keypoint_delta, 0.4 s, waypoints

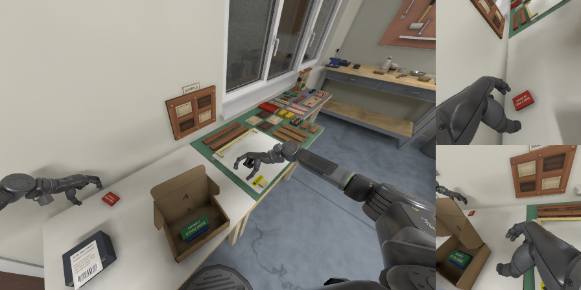R 113 538 408, -59 67 -46, -61 1 79, 61, tips 15 9 124, 24 85 125, 6 85 125, -10 40 66, -21 39 60. L -562 589 327, 1 100 0, -41 0 -91, 71, tips 15 -4 125, 24 -90 126, 6 -90 125, -10 -40 66, -21 -39 59. Base. Camera 709, 0 67 74, 100 0 0

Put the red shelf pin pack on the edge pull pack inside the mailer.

R501500499497499504503499497t500500500m500500500r500500500l500500500 L501499499497500496501500504t500500500i500500500m500500500r500500500l500500500 B507511468
